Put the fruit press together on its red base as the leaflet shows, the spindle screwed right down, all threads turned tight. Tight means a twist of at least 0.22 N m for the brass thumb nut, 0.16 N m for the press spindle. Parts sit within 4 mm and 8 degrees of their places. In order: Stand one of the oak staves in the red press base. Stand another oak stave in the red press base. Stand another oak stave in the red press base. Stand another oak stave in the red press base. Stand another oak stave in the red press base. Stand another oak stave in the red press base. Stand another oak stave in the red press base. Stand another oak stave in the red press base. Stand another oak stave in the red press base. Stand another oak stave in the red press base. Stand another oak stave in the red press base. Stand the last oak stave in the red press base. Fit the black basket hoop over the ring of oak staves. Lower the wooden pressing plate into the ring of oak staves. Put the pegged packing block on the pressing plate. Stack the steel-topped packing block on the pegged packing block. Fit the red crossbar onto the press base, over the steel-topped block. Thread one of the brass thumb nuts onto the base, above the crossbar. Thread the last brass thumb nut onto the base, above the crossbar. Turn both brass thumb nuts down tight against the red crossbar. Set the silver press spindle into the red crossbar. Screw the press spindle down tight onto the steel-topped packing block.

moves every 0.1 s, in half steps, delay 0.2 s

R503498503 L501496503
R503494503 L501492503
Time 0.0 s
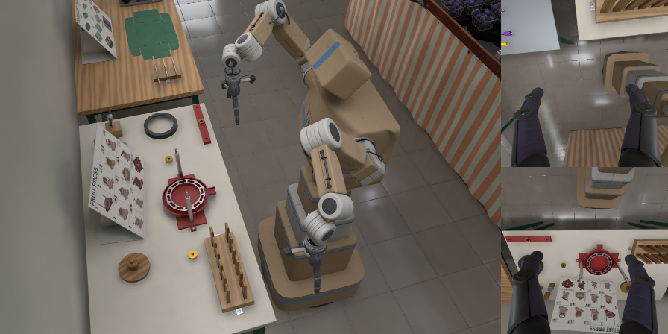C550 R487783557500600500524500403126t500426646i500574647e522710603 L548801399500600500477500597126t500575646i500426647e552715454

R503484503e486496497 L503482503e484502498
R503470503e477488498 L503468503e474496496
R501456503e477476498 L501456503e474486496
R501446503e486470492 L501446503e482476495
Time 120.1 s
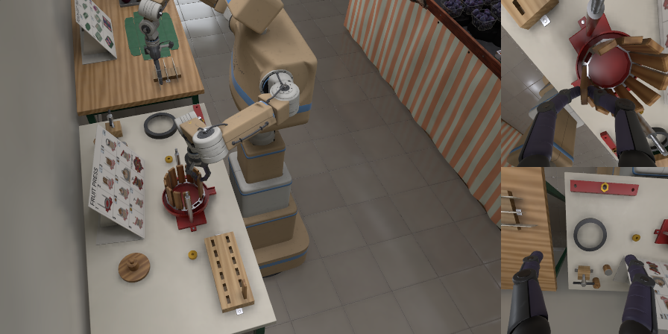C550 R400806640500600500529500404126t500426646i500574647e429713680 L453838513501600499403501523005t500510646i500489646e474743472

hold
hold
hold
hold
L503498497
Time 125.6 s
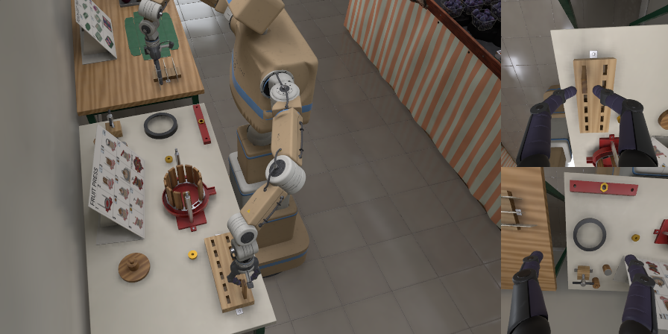C550 R400805639500600500529500404126t500426646i500574647e428713680 L499844408500600500404500472024t500521646i500480647e529742442

hold
L500496506
hold
L500496506
hold
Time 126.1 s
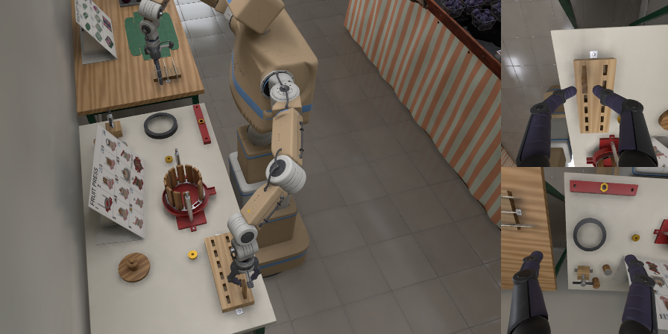C550 R400805639500600500529500404126t500426646i500574647e428713680 L499844408500600500404500472024t500521646i500480647e529742442

hold
L503496503
L503506503
L503526503
L501538503501500498500t500495500i500505500
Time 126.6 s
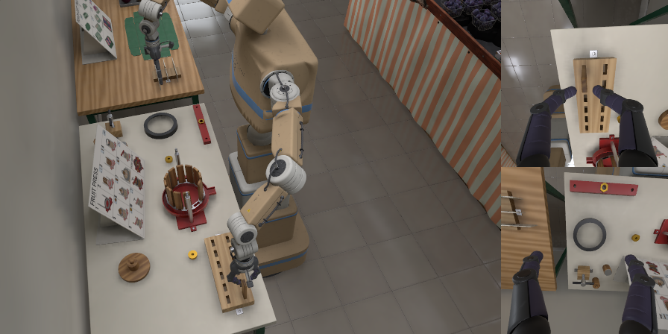C550 R400805639500600500529500404126t500426646i500574647e428713680 L499844409500600500404500472024t500521646i500480647e529742442

L502532501
L502518501500500500500t500495500i500505500
L503506503t500495500i500505500
L503500503t500496500i500505500
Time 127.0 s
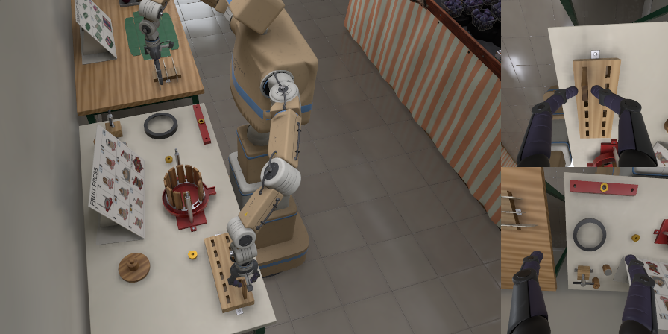C550 R400805639500600500529500404126t500426646i500574647e428713680 L499851408501600500404501472018t500517646i500483647e525746443

L501498503t500495500i500505500
L501498503t500495500i500505500
L501500503t500498499i500504498
L501492503t500494497i500512495
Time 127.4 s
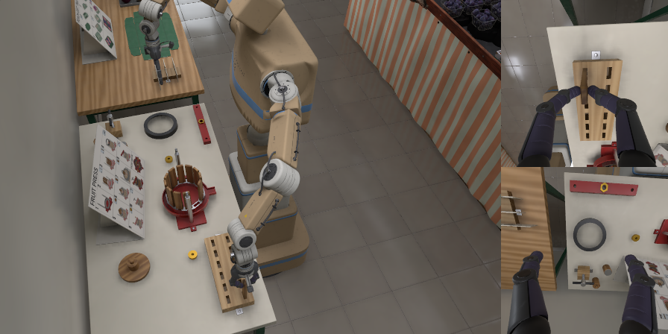C550 R400805639500600500529500404126t500426646i500574647e428713680 L499852408500600500404500472008t500512646i500488647e525747443

L501476503t500490495i500518491
L501456503t500488494i500519491
L503434503t500487494i500519491
L494436521500506500500
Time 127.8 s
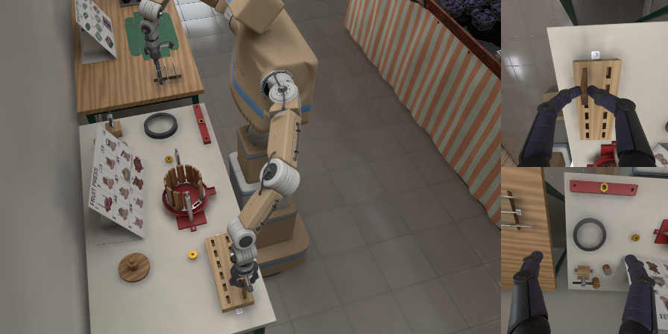C550 R400805639500600500529500404126t500426646i500574647e428713680 L499851408500600500404500472005t500511646i500490646e526746443

L477460555500516500500
L462482584500526500500
L452490599500530500500
L451492606502532501500
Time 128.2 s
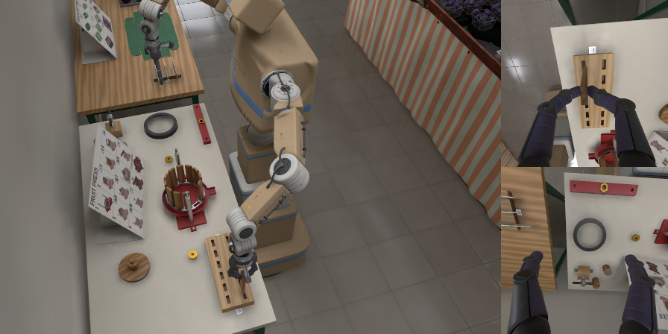C550 R400805639500600500529500404126t500426646i500574647e428713680 L497840413500600500403500477005t500511645i500490646e532740442

L451492606502534501500
L451492606503534499500e457496501
L452492604502532501500e445494503
L452492604500532500500
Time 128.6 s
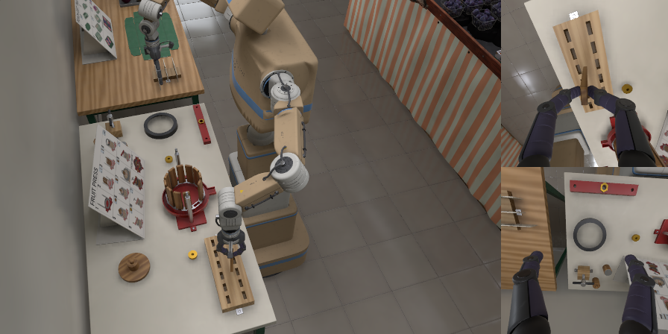C550 R400805639500600500529500404126t500426646i500574647e428713680 L486839434500600500400500500005t500511645i500490646e531739442

L451492606500534500500
L452492604502534501500
L451492606502534501500
L453492602500532500500
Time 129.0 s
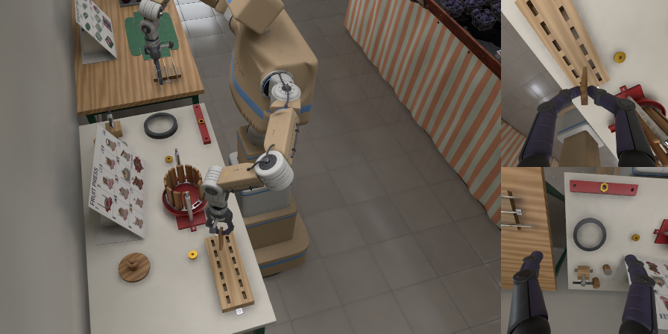C550 R400805639500600500529500404126t500426646i500574647e428713680 L476838455500600499403500523005t500511645i500490646e519739443

L452492604502532501500e403496540
L453492602503532499500e408496546
L453492602500532500500e408502555
L456494599500530500500e415504562
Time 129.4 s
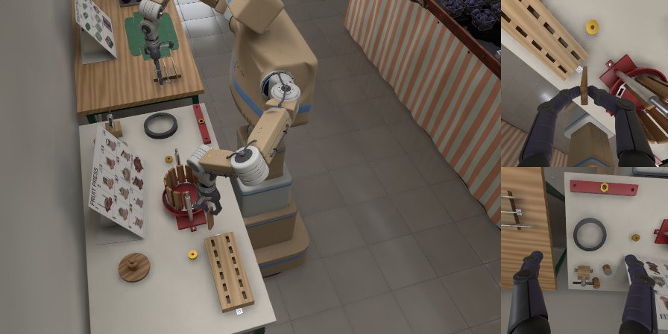C550 R400805639500600500529500404126t500426646i500574647e429713680 L465837477500600500411500546005t500511645i500490646e501739449

L459494591502528501500
L470500568502522501500
L484516537502512501500
L495522513
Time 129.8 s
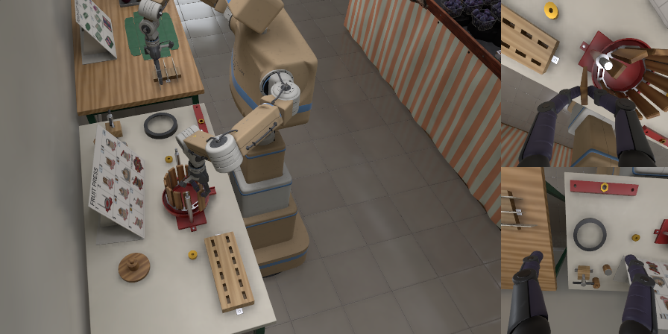C550 R400805639500600500529500404126t500426646i500574647e428713680 L455836497500600500424501565005t500511645i500490646e483739461

L502512501
hold
hold
hold
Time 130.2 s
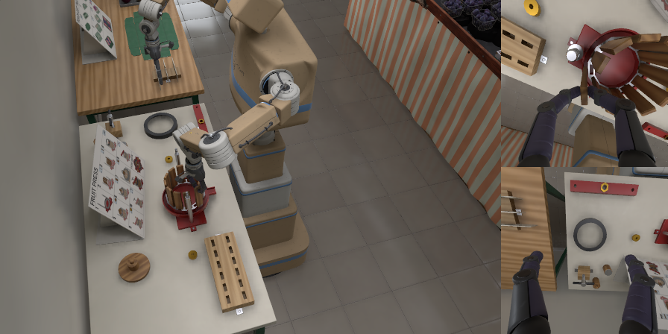C550 R400806640500600500529500404126t500426646i500574647e428713680 L452840502500600500427500569005t500511645i500490646e479742465

hold
hold
L503498497500502500500
hold
L503498497
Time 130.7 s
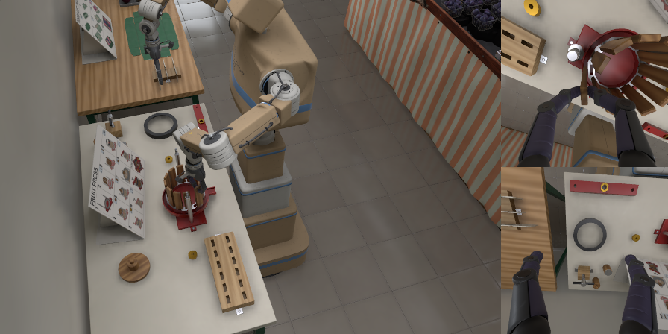C550 R400805640500600500529500404126t500426646i500574647e428713680 L452840502500600500427500569005t500511645i500490646e479742465

hold
hold
L495500507496498499500
L488502515
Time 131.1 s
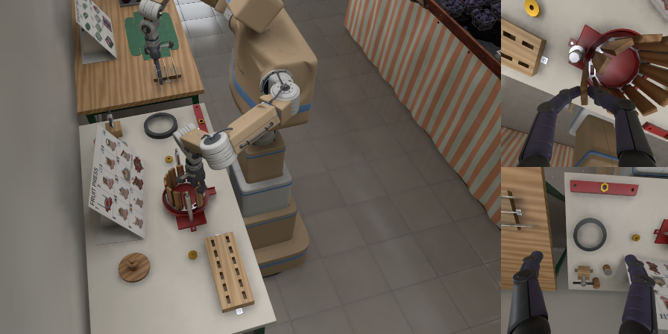C550 R400805639500600500529500404126t500426646i500574647e428713680 L452840501500600500428500569005t500511645i500490646e480742465

L487502518496498499500
L487500517
L491500512
L495500507
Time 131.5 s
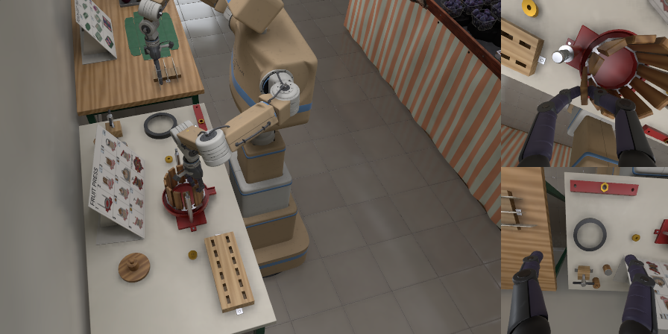C550 R400806640500600500529500404126t500426646i500574647e428713680 L450840504502600498427503568005t500511645i500490646e476742468

hold
L500498500
L500502500
L502508501
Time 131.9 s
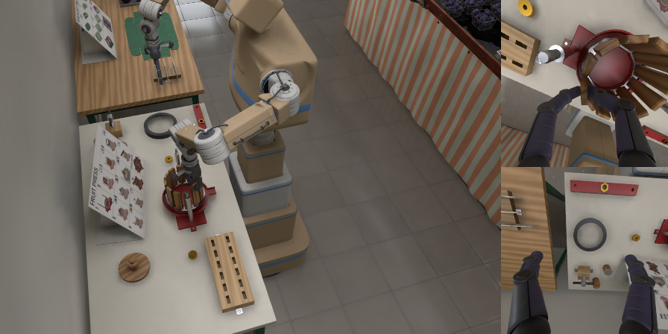C550 R400805640500600500529500404126t500426646i500574647e428713680 L448841505502600498427503568005t500511645i500490646e475743471

L504512500
L504512500
L503506499
hold
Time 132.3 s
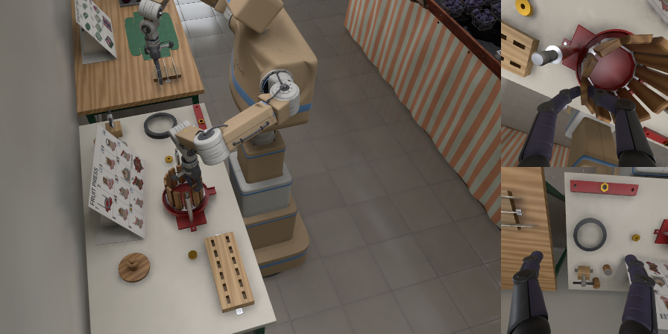C550 R400805640500600500529500404126t500426646i500574647e428713680 L448843505502600498427503568005t500511645i500490646e475744471

hold
hold
L503506499
L503514499
L504514501
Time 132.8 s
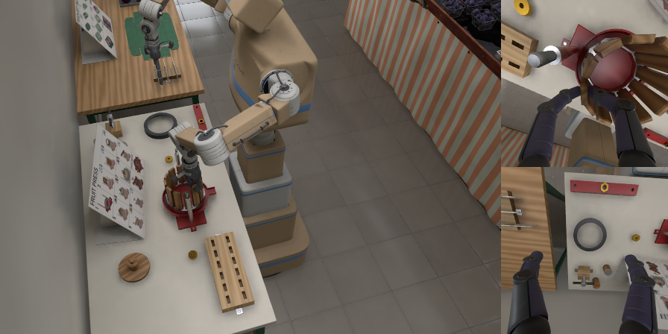C550 R400805640500600500529500404126t500426646i500574647e428713680 L448844505501600498427502568005t500511645i500490646e475745471

L504508501t500491496i500514494
Lt500497499i500505498
L503498499t500501500i500499500
L503492499t500503500i500497500
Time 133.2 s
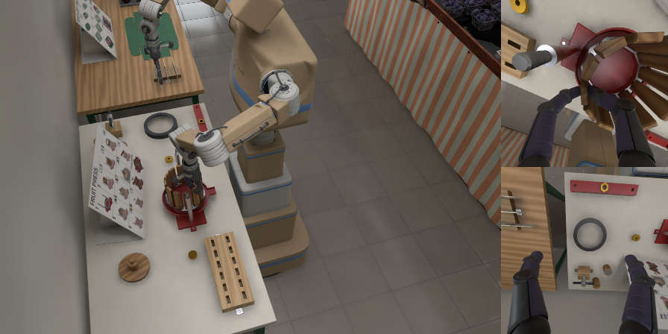C550 R400805640500600500529500404126t500426646i500574647e428713680 L448847505502600498427503568005t500511645i500490646e474747472

L503486499t500505500i500495500
L503472499t500509500i500491500
L503458497500498500500t500506500i500493500
L514450486502486501500i500496500
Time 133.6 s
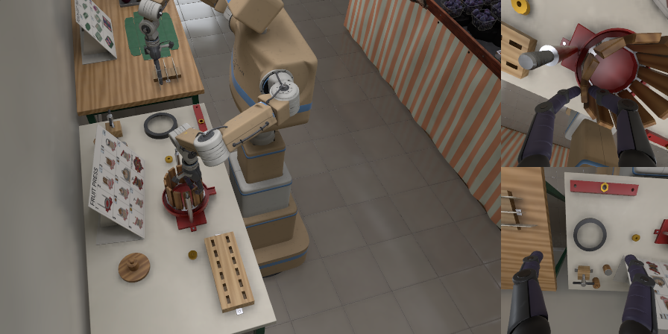C550 R400805640500600500529500404126t500426646i500574647e428713680 L448845505501600498427502568014t500516646i500486647e475746471

L523446472502474501500
L529448462500466500500
L533454459500462500500
L530456460502460501500
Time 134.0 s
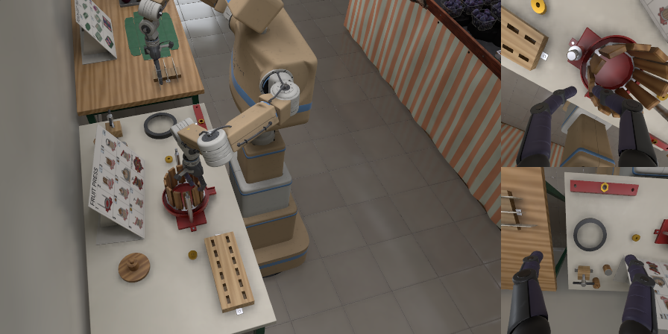C550 R400806640500600500529500404126t500426646i500574647e428713680 L451835502501600499419501558024t500520646i500480647e478740466

Re500500496 L526454459502460501500e538462467
L521456457500460500500e533456476
L514456456500460500500e535462477
L506454457500462500500e531468482
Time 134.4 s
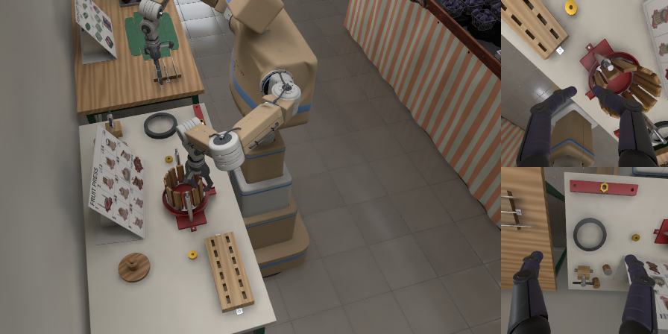C550 R400805639500600500529500404126t500426646i500574647e429713680 L456827494500600500407500537024t500520646i500480647e487734458

L499456457500462500500e527462487
L493456457500462500500e519462494
L487456455500460500500e516464497
L483454455498460499500e510466502
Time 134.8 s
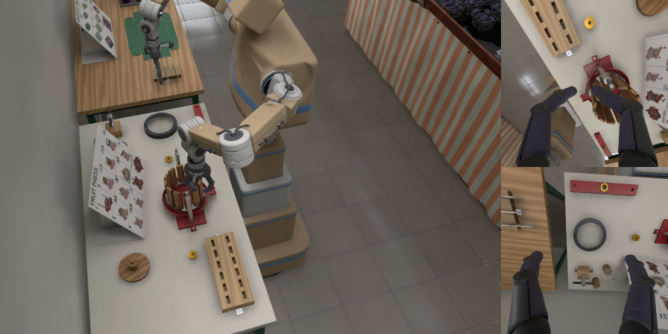C550 R400805639500600500529500404126t500426646i500574647e429712680 L457817484500600500400500506024t500520646i500480647e494726454

L482454457498462499500e507470503
L486462465500468500500
L489472472500476500500
L495484485500486500500
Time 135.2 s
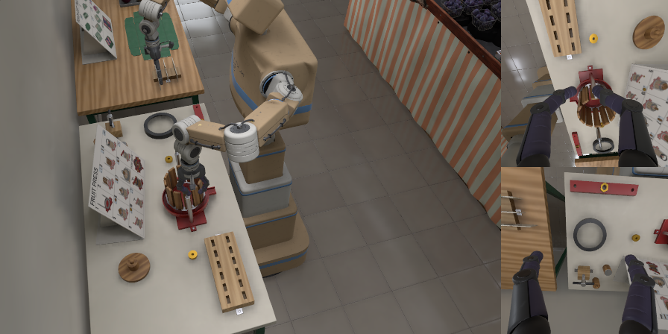C550 R400805639500600500529500404126t500426646i500574647e429713680 L453808475500600500402500478024t500520646i500480647e498719453

L500492496
hold
hold
hold
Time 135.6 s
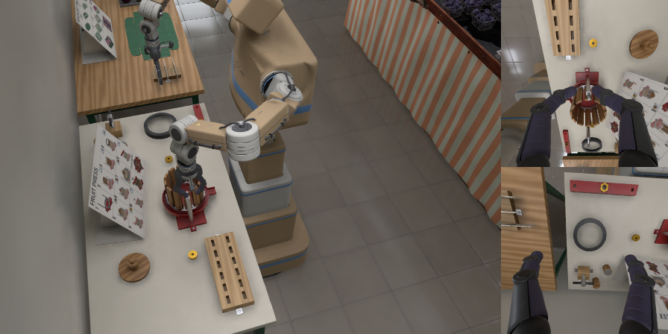C550 R400805639500600500529500404126t500426646i500574647e429713680 L452806472500600500405500470024t500520646i500480647e499718453

hold
hold
L503500503
hold
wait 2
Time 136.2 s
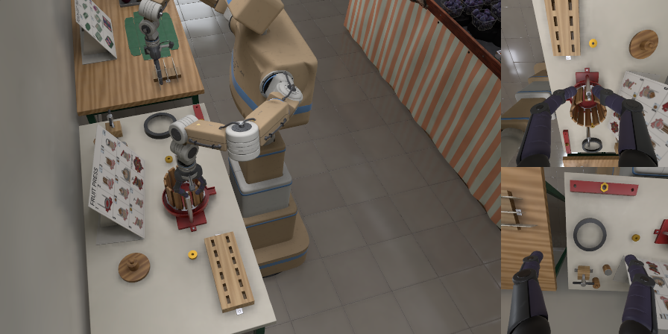C550 R400805639500600500529500404126t500426646i500574647e429713680 L452806472500600500405500470024t500520646i500480647e499718453

B500504503
B501514512
B502529524
B503544536
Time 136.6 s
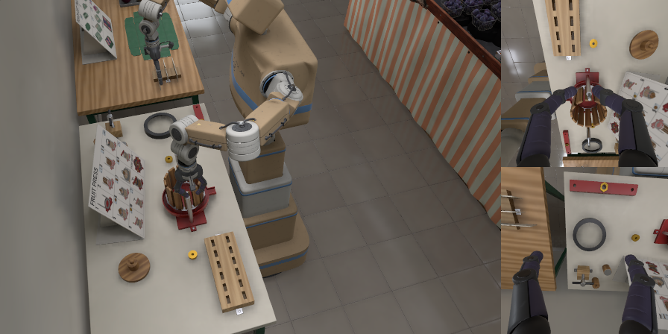C550 R400806638500600500530500405126t500426646i500574647e429713679 L453806471500600500405500469024t500520646i500480647e499718452

B503554544
L505500491 B503559549
B503559549
B503552544
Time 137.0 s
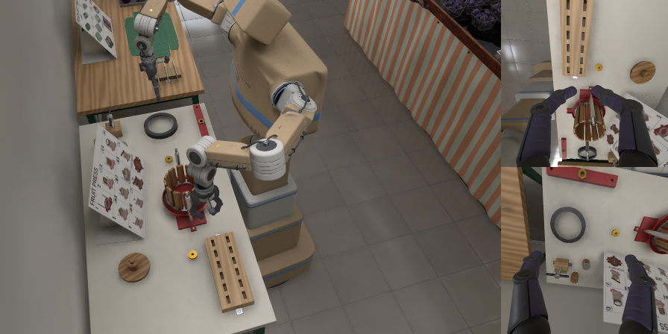C550 R400805606500600500540500408126t500426646i500574647e424712654 L470806446500600500409500459024t500520646i500480647e516718435

B502542535
B501529524
B501515512
hold
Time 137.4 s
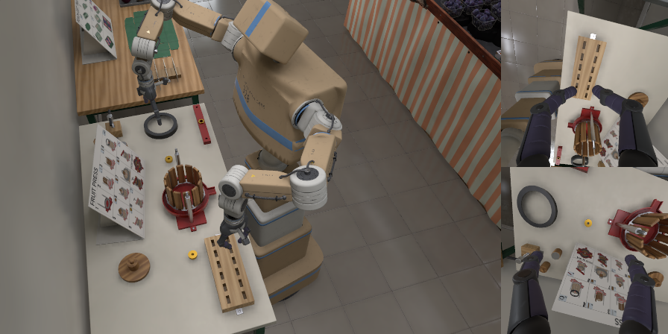C550 R404805572500600501551501414126t500426646i500574647e422713622 L493806421500600500414500449024t500520646i500480647e540718415

hold
hold
hold
hold
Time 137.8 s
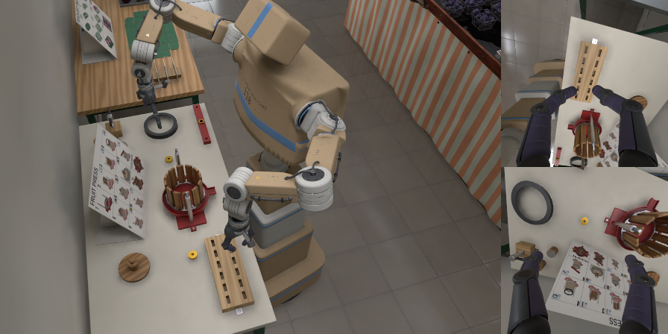C550 R403806570500600500551500414126t500426646i500574647e422713616 L494806420500600500415500448024t500520646i500480647e544718412

hold
hold
hold
hold
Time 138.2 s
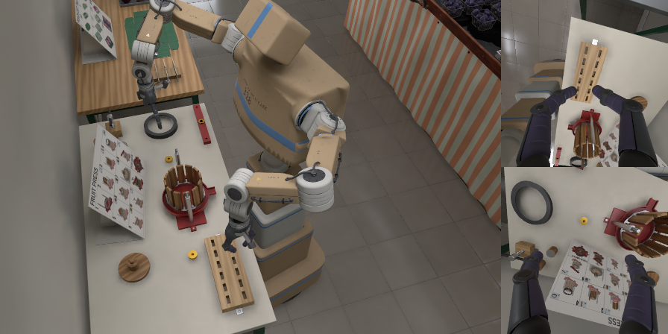C550 R404805569500600500552500414126t500426646i500574647e422713615 L495806420500600500415500448024t500520646i500480647e545718412

Rt500496498i500504498
Rt500487492i500514493
Rt500479486i500522487
Rt500478483i500524484
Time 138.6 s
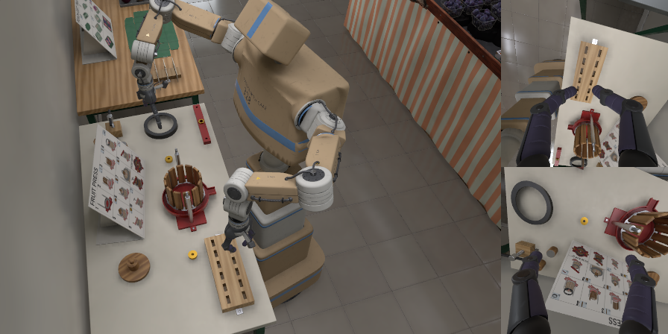C550 R404805570500600500552500414126t500423645i500576646e422713616 L494806420500600500415500448024t500520646i500480647e544718412

hold
hold
hold
hold
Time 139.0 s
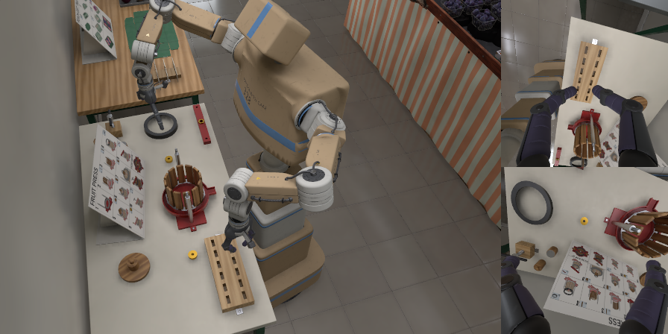C550 R404805570500600500552500414126t500400628i500599631e422713616 L495806420500600500415500448024t500520646i500480647e544718412

R501510513
R498526529e495528518
R494546549e496544533
R491560563e499550542
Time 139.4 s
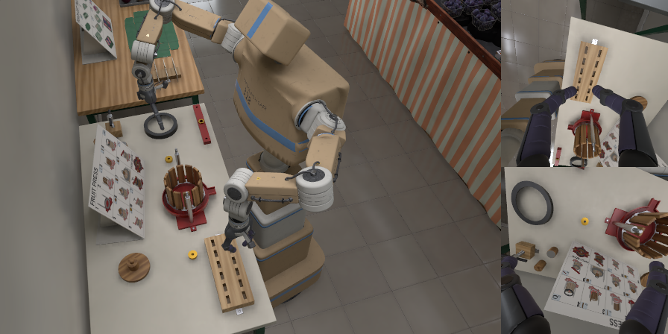C550 R404807571500600500552500414126t500399627i500602629e422713616 L495806420500600500415500448024t500520646i500480647e544718412

R489570573e503558548
R490574577e508564548
R489576579e512560547
R488578581e515560546
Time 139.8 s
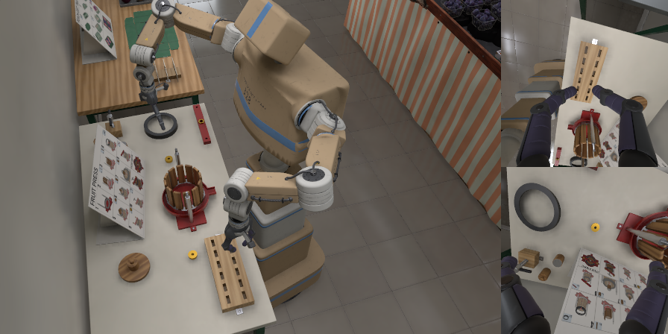C550 R401821584501600500552500414126t500399627i500602629e422723625 L494806420500600500415500448024t500520646i500480647e544718412

R489578579
R489578579
R488578581e515546523
R489576579
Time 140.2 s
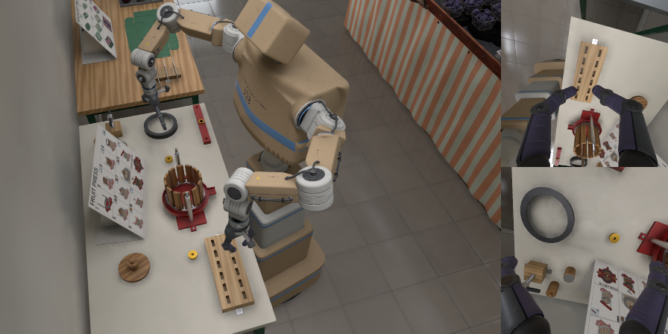C550 R398838601501600500552500414126t500399627i500602629e425735635 L494806420500600500415500448024t500520646i500480647e545718412

R490576577
R490576577
R490570571
R492558561
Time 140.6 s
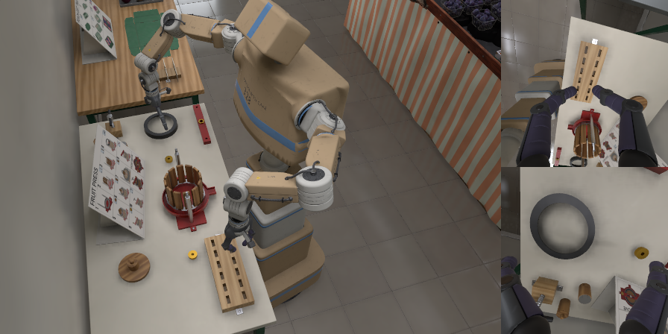C550 R395855618501600500552500414126t500399627i500602629e427744639 L494806420500600500415500448024t500520646i500480647e544718412

R494542545
R498528529
R501514515
hold
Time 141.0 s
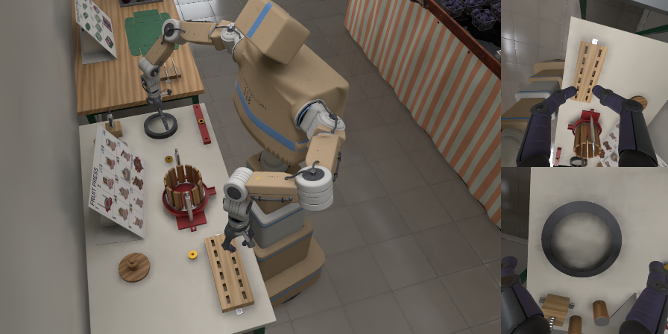C550 R393867629501600500552500414126t500399627i500602629e428752637 L494806420500600500415500448024t500520646i500480647e544718412

hold
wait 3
R503496499
R503496497
hold
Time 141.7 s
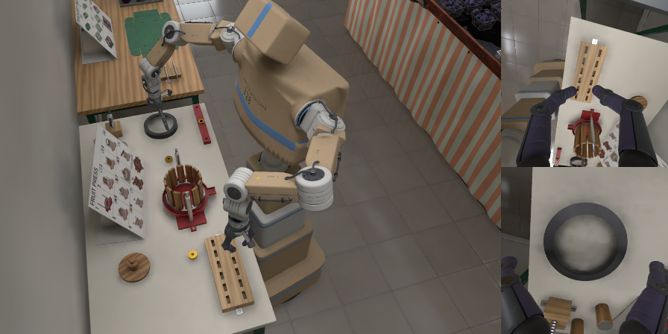C550 R393868630500600500552500414126t500399627i500602629e428754636 L494806420500600500415500448024t500520646i500480647e544718412

hold
hold
R503512499500498500500
R503530499
R504544500
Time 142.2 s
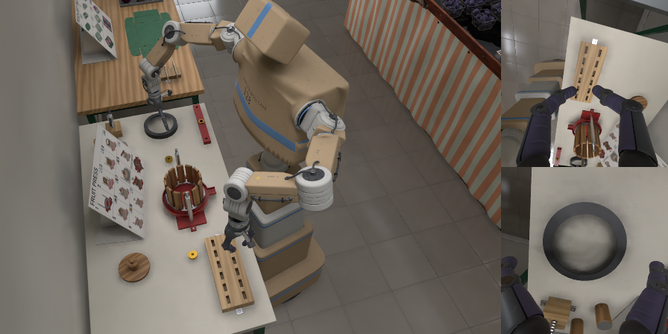C550 R393868630500600500552500414126t500399627i500602629e428754636 L494806420500600500415500448024t500520646i500480647e544718412

R503548499
R503544499499500502500
R503532499
R502514501
